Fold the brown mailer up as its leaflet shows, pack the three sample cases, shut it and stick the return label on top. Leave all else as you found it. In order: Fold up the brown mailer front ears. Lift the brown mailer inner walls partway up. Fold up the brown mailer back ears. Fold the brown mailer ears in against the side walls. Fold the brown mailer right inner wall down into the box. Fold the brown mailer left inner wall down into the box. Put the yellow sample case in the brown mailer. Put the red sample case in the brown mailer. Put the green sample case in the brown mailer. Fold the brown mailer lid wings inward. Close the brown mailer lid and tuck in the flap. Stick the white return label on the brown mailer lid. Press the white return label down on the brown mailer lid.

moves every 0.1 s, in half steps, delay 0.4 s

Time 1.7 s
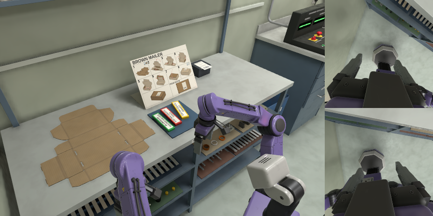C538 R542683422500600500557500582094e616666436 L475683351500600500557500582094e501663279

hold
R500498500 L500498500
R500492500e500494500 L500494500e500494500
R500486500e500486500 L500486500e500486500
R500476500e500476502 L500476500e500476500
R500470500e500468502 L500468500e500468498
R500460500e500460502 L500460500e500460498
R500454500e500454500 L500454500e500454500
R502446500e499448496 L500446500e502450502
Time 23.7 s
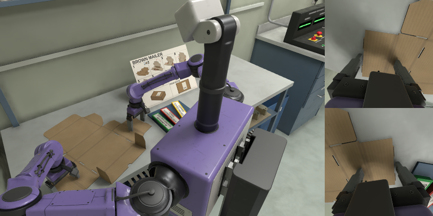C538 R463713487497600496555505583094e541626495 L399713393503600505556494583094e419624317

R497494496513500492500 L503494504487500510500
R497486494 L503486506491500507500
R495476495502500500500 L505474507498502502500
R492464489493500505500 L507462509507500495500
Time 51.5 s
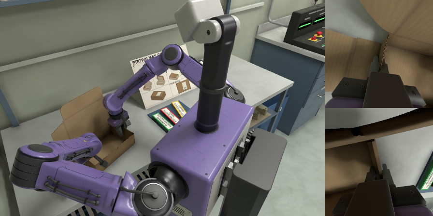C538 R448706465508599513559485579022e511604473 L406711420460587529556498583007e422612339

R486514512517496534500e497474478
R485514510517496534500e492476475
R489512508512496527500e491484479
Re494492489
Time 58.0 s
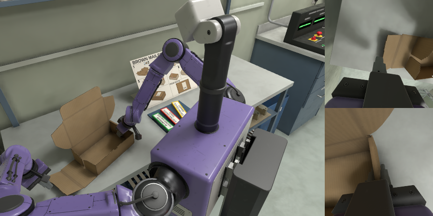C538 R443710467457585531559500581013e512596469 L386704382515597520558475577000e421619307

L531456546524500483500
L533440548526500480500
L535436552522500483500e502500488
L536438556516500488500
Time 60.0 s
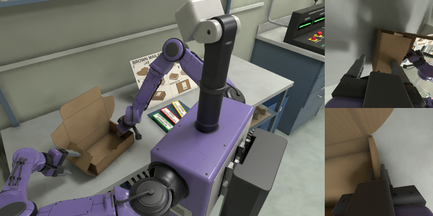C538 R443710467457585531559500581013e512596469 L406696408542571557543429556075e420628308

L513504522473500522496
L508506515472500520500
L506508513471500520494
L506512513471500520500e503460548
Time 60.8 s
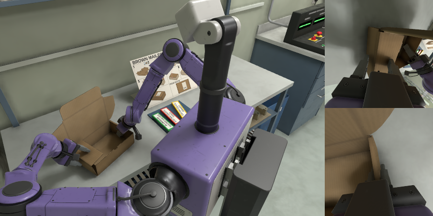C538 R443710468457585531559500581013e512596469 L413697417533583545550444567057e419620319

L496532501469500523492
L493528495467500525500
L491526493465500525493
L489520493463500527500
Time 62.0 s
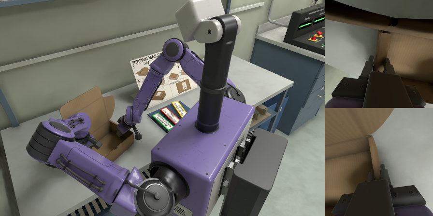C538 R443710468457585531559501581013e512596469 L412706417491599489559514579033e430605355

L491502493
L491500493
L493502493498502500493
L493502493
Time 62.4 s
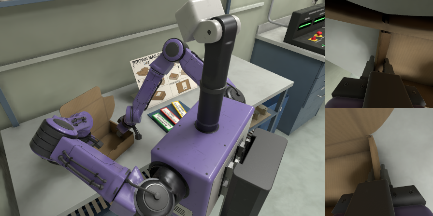C538 R443710467457585531559501581013e512596469 L412705416490599488558516580027e430605354

L493502493496502503490
L493502493496502503490
L492504497501502506500
L488508500510502515500
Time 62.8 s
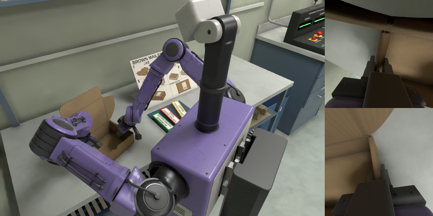C538 R443710467457585530559501581013e512596469 L412705416491599488559515579025e429605353

L484510504519504522495
L483510506524504527500
L483510508528506526500e506472487
L483512508528506526500e509474493
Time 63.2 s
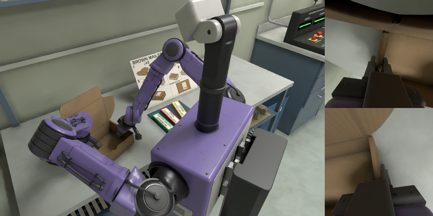C538 R443710467457585531559501581013e512596469 L411705416489599490559515580021e429604353

L483514508528504526496e512474500
L483512510528504526500
R496514503503500504500 L487510508523504521500
L491510505
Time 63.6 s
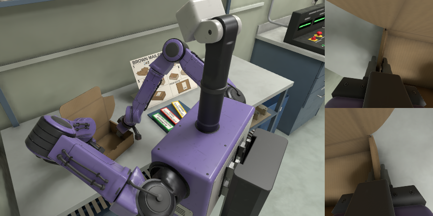C538 R443710468457585531560501580013e512596469 L410706417476597503558512580019e430600351

hold
hold
hold
R496502503500500500500 L496502503500500500500
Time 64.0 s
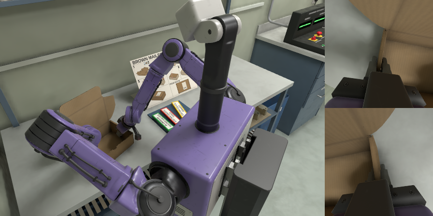C538 R443710468457585531560501580013e512596469 L408707418463591520559506580017e433595351

hold
hold
L500502500
R500502500
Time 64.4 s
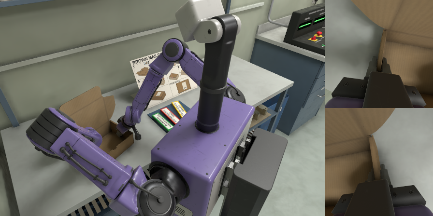C538 R443710468457585531560500580013e512596469 L408707419461589523560506580017e433595351

hold
R500508500502500502500 L500504500498500500500
R500512500505500505500 L500508498498498502500
R500514500 L496510501505500509500
L495510505516502514500
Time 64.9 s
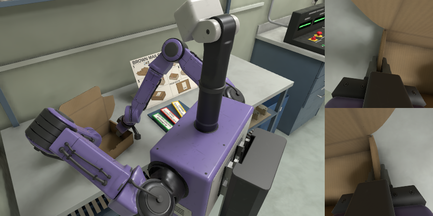C538 R442710468458585531560500580013e512596469 L407707419461589523560505580016e433595351

L495508507518502512500
L497506506515500504500
L498504502508500499500
L498504502
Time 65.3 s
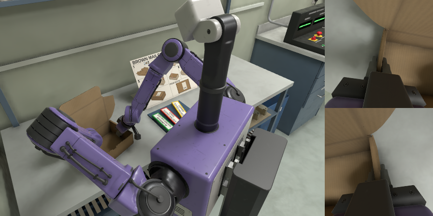C538 R442710468458585531560500580013e512596469 L407708419459588525559505580017e433595352

L498504500500500500503
L498504500500500500492
L498502500500500500481
hold
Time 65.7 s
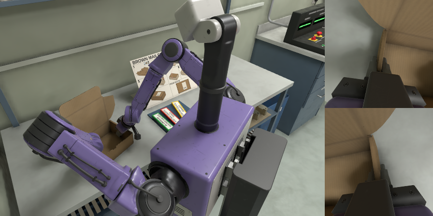C538 R442710468458585531560500580013e512596469 L407708420456584532560500580016e432596350

hold
hold
hold
hold
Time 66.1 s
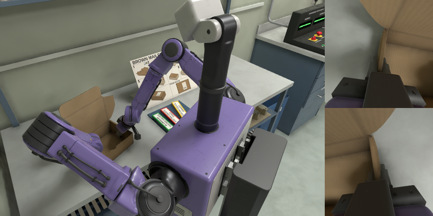C538 R442710468458585531560500580013e512596469 L407708420456584532560500580013e432596350

hold
hold
hold
L499502504
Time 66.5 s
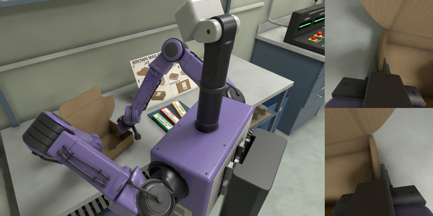C538 R442710468458585531560500580013e512596469 L407708419456584532560500580013e432596350

hold
hold
L498502502
hold
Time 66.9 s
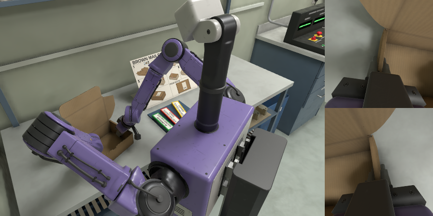C538 R442710468458585531560500580013e512596469 L407708419456584532560500580013e432596350

hold
R500510500503498506507 L498506502498500500507
R500506500 L498510502496500503500
L498512502
R500504500505498505510 L498516502498500502507
R498506500505498503504 L498518502
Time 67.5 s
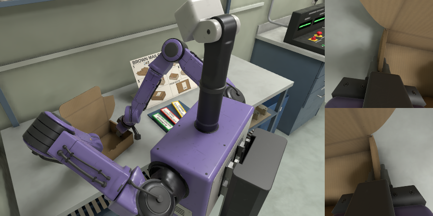C538 R442710468458585531560500580013e512596469 L407708420456584532560500580013e432596350

R500508500503500504497 L498520500498498500507
R500512500502500502500 L498522500
R500514500504500501500 L498522502
R500518500504500499497 L498522502
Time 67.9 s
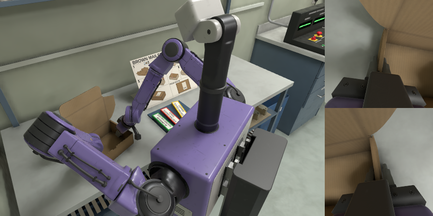C538 R442710468457584532560500580017e512596469 L407709420456584532560501580014e432597350

R500520500 L496524503
R500522500504500499500 L496526503
R500522500 L496526503499500504510
R500524500 L496526503499500504504
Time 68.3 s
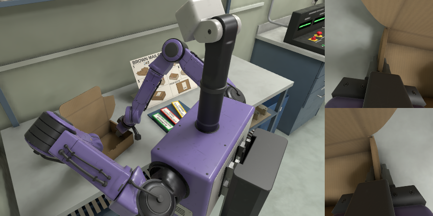C538 R442710468457584533560499580019e511596469 L407709420457585531560501580014e432597351

L496524503499500506500
hold
L496524503
L496524503499500506500
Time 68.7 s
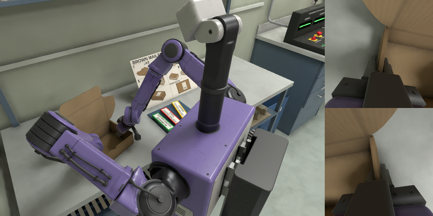C538 R443710468459585533560498580017e511596468 L407710419457585530560501580019e432597352

R498522502
hold
hold
L495514505505500505500
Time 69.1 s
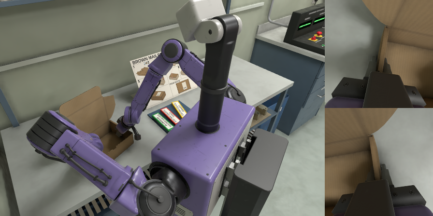C538 R443710468459585533560498580017e511596468 L407710419457585530560502580018e432597352

L497504505508500503500
L497496505
L494490503
L494492503
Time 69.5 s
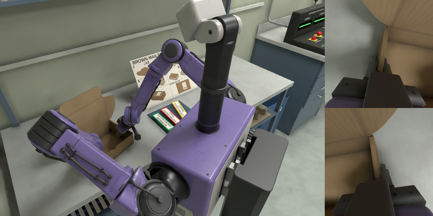C538 R443710468459585533560498580017e511596468 L407710419458586530560502580018e432597352

hold
hold
hold
hold
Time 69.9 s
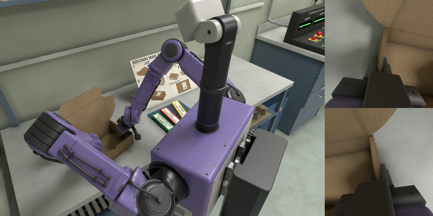C538 R443710468459585533560498580017e511596468 L407709420458585532560500580019e432597350

L496502503500498500482
hold
hold
hold
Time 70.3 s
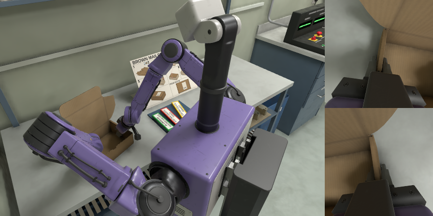C538 R443710468459585533560498580017e511596468 L407708420457584533560500580019e432596350

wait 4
L496506503498500500506
L496510503496500503500
L496512503
L496514503496500503500
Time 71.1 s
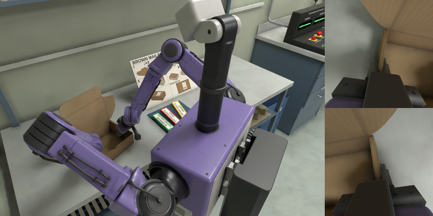C538 R443710468459585533560498580017e511596468 L407708420456584532560500580013e432596350

L496518503496500503506
L496520503
L496522503496498503500
L496522503496498501506
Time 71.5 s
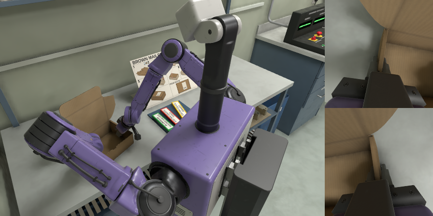C538 R443710468459585533560498580017e511596468 L407708420456584532560501580013e432596351

L496522503
L496522503
L496522503
hold
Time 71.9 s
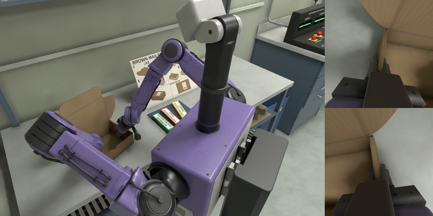C538 R443710468459585533560498580017e511596468 L407709419455584532560502580014e432597351

hold
L496522503496500503500
L496526503495500505500
hold
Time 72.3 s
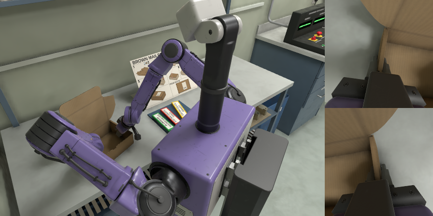C538 R443710468459585533560498580017e511596468 L407709419456584531560502580014e432597351

L496528503
L496528503497498505506
L496528503497498505510
L496528503495498505503
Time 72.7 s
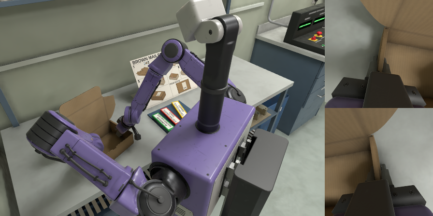C538 R443710468459585533560498580017e511596468 L407709419456584530560503580014e432597352

L496524503497500506497
L495524505
L495526505499498506500
L495526505499498506497
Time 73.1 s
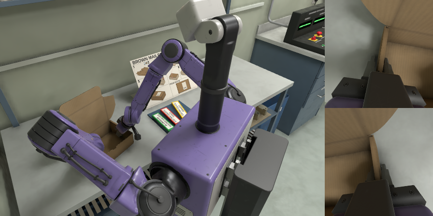C538 R443710468459585533560498580017e511596468 L407710419456585529560504580018e433597353

hold
hold
hold
hold
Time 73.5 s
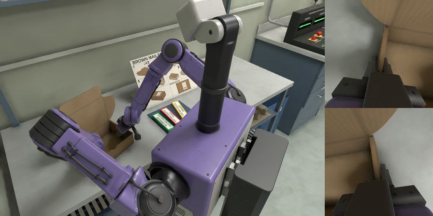C538 R443710468459585533560498580017e511596468 L407710419456585528560506579021e433597354

R500508500503500506528 L497510506506498503526
R503488495499500508500 L503490504512498498528
R524452481 L519452491512498498500
R542410468 L539414472
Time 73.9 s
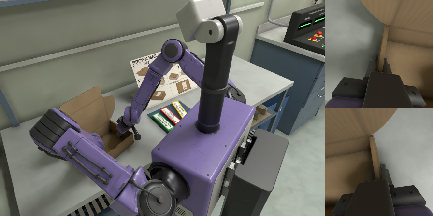C538 R443710468459585533560498580017e511596468 L407710419456585527560506579018e433597354

R560382455 L557388458
R573384460500502502500 L561386443500498498500
R585424500493508495500 L546400425488498486500e551412416
R597472547486516488505 L531418405478496471503e535438392
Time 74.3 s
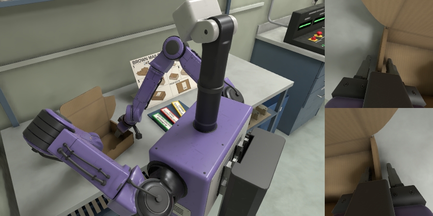C538 R446703466457584532560500580045e516589468 L409704418458585531560500580046e434591347

R604506580480522485500 L519436390468496458500e508476368
R610518592477526483500 L518446380465496450500e489510362
R612520593477526483500e602510548 L519448374462496445500e486526373
R614520591477526483504e603518546 L519450378464498446500
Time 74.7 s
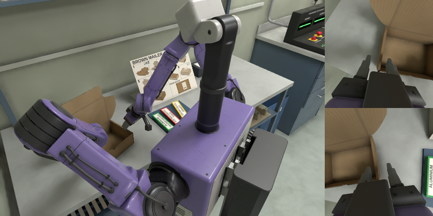C538 R458688463458585532562501578045e528577466 L418687407461587529559500581046e440578337

R612522591477526483500e605526542 L514464415474498461500
R612522593477526483500e602532536 L509482460
R612522595477526483500e601538530 L505496489493500491500
R612522595477526483504e594542525
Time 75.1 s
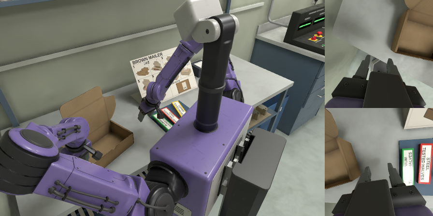C538 R480691481473593525575504566054e550577476 L421675383491599506557500583049e440578309

R610520594477526483500e583544519
R609520590477524483500
R609518590477524483500e533518504
R605518586479524483500e500500500
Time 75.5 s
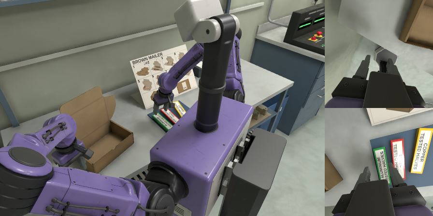C538 R498694496484597517584505555059e565581481 L422673378500600500556500583049e440579305

R571512563486518488500e486490498
R535506532493508493503
hold
hold
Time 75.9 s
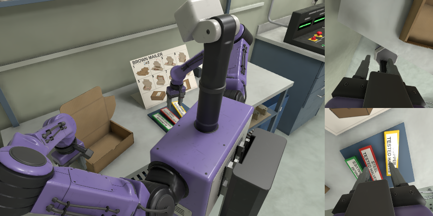C538 R520698514497600503592502539058e578588483 L422673378500600499556500583049e440579306

hold
hold
hold
hold
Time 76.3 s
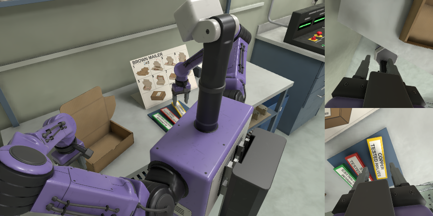C538 R524698518500600500593500536061e576587484 L422673378500600499556500583049e440579306

hold
L502500498
hold
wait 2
R498530500500502500500
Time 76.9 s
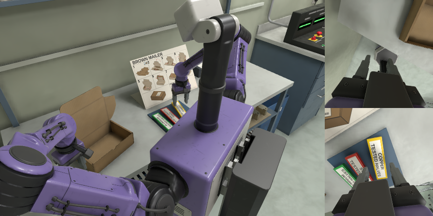C538 R524698518500600500593500536061e576587484 L422673378500600499556500583049e440579306

R498558500
R498572500500502500500
R500564500e483534525
R500542500
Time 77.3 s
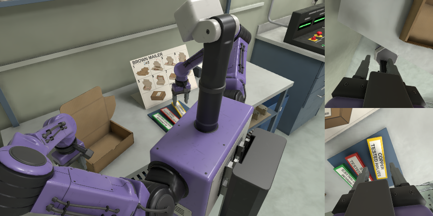C538 R524698518500600500593500536061e575588484 L422673378500600499556500583049e440579306

hold
hold
hold
hold
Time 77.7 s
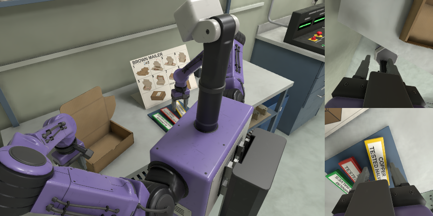C538 R524709518500600500594500535061e572592488 L422673378500600499556500583049e440579306

R500500500500500500460
R500500500500500500460
R500500500500500500460
R500500498500500500490
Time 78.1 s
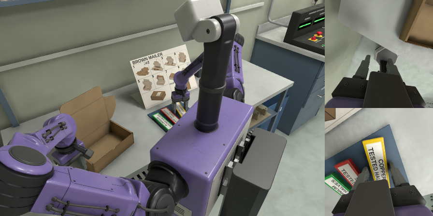C538 R524711518500600500594500535061e572594489 L422673378500600499556500583049e440579306

R500500500500500500490
R500500500500500500490
hold
hold
hold
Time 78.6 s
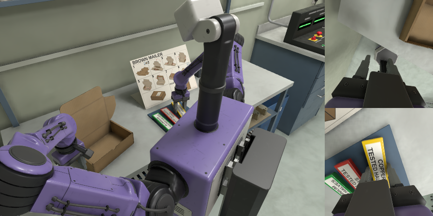C538 R524711518500600500594500535044e571594489 L422673378500600499556500583049e440579306

hold
R500468500
R495438497500498502500
R477422481500486502500e518460471
R456428460500470500500e505468477
R431446439500454498500e484480488
R415464429500442498500e467488498
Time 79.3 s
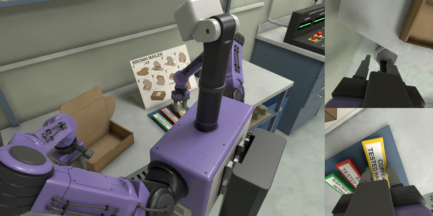C538 R524709518500600500594500535044e572593488 L422673378500600499556500583049e440579306

R406478422500438500500e456494504
R404480418500436500500e448498505
R404480416500436502500
R404478416500436502500
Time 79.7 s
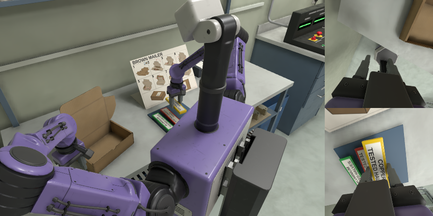C538 R513696509500600500582500557044e571586484 L422673378500600499556500583049e440579306

R402478417498436502500
R402478417498434500500e427504498
R402480417498434500500e425508496
R402482417500436502500e422510491
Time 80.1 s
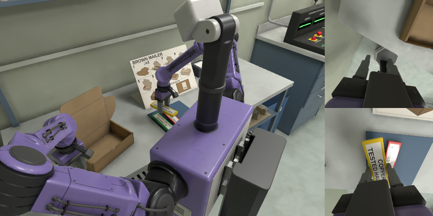C538 R496693495500600501554499584044e561585484 L422673378500600499556500583049e440579306

R402484417500436502500e419512487
R402484417498436502500
R402486417498436502500
R402488417498436502500
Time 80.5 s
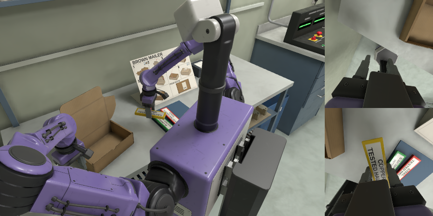C538 R478690480501600500516500599044e547586483 L422673378500600499556500583049e440579306

R402492417500436502500
R402494417500436502500e415534467
R401500415500436502500e414544463
R399504415500434502500
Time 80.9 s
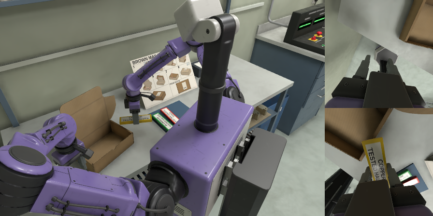C538 R463688467500600500481500598044e535588481 L422673378500600499556500583049e440579306

R397510415498434502500
R402512421498440502500
R432510445500458502500
R466504472
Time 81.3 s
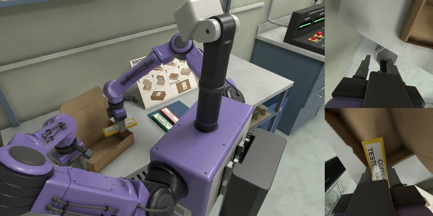C538 R446687452500600500444500583044e519593475 L422673378500600499556500583049e440579306

hold
hold
hold
hold
